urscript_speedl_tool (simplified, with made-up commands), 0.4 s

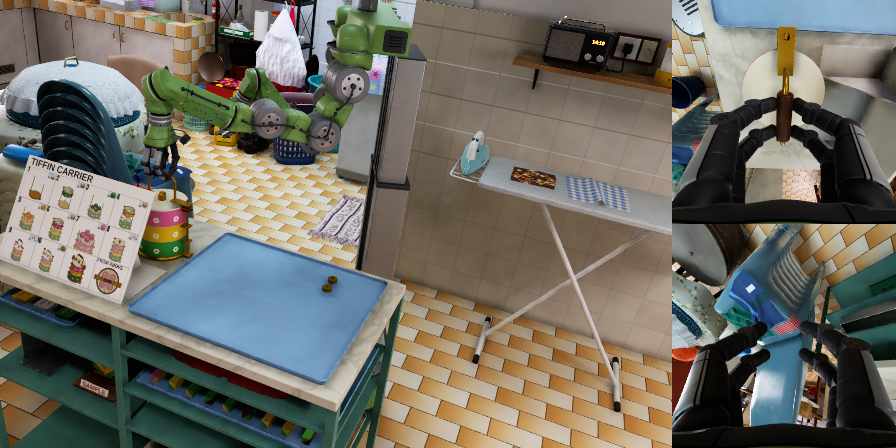R -362 769 2188, -52 85 8, 40 33 -86, 35, tips 18 -26 147, 18 25 146, -18 25 146, -18 -26 146. L -420 697 1557, -1 100 0, -36 0 -93, 12, tips 18 14 145, 18 -13 146, -18 -14 145, -18 14 145. Base. Camera 1761, 5 46 89, 99 -11 0

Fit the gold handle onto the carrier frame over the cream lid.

right: speedl(in_tool([0.000, 0.000, 0.000, 0.00, 0.00, 0.00]), a=5)
right: rq_move(183)
right: set_thumb([0.000, 0.000, 0.000])
right: set_index([0.000, 0.000, 0.000])
right: set_middle([0.000, 0.000, 0.000])
right: set_ring([0.000, 0.000, 0.000])
left: speedl(in_tool([0.001, -0.003, 0.009, 0.00, 0.00, 0.00]), a=5)
left: rq_move(221)
left: set_thumb([0.000, 0.041, 0.015])
left: set_index([0.000, -0.059, 0.025])
left: set_middle([0.000, -0.057, 0.024])
left: set_ring([0.000, 0.058, 0.026])
set_base([0.000, 0.000, 0.000])
